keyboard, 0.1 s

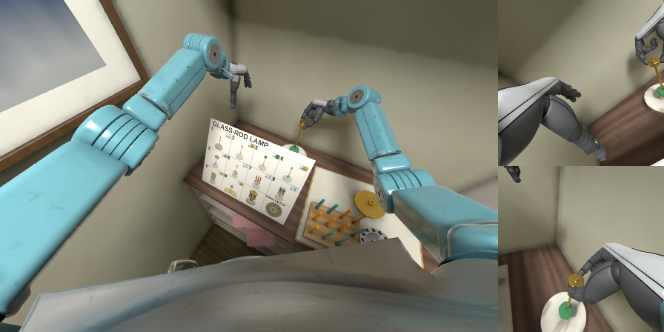R 226 458 535, -45 89 -6, -11 1 99, 12, tips 15 28 124, 15 66 125, 7 45 63. L -29 346 557, 10 99 12, -47 15 -87, 96, tips 15 12 123, 21 -106 124, 4 -106 125. Base. Camera 701, 0 82 57, 100 0 0

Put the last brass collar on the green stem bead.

R> f8 x12
